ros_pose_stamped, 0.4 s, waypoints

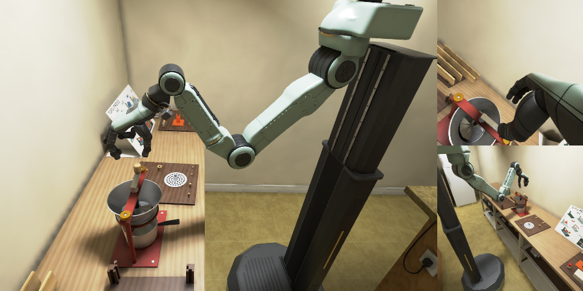R 711 82 366, 3 -3 -100, 100 1 3, 60, tips 20 16 148, 31 95 150, 8 95 149, -13 48 80. Base. Camera 560 740 809, -15 -83 -53, -99 14 7
pose: {position: {x: 0.7110, y: 0.0818, z: 0.3662}, orientation: {x: 0.702, y: 0.712, z: 0.001, w: 0.020}}
gripper: {position: 0.0601}
thumb: {thumb_x: 0.0196, thumb_y: 0.0160, thumb_z: 0.1481}
index: {index_x: 0.0307, index_y: 0.0951, index_z: 0.1496}
middle: {middle_x: 0.0080, middle_y: 0.0953, middle_z: 0.1493}
ring: {ring_x: -0.0134, ring_y: 0.0482, ring_z: 0.0796}
base: {forward: 0.0000, left: 0.0000, turn_left: 0.000}

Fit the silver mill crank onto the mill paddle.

finished: true
